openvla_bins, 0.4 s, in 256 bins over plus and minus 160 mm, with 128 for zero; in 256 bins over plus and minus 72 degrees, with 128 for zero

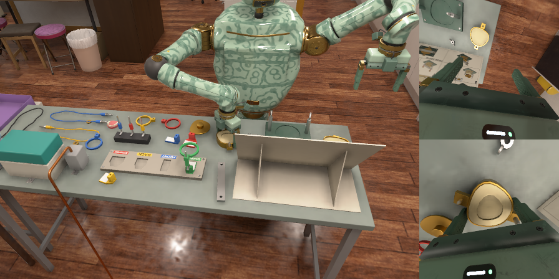R 74 -7 1243, 4 74 67, 60 52 -60, 96. L 541 -173 973, 4 74 67, 99 8 -15, 110. Base. Camera 855, -4 -74 -67

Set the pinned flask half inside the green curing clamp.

134 86 90 128 131 132 198 128 128 128 128 128 128 255 128 128 128
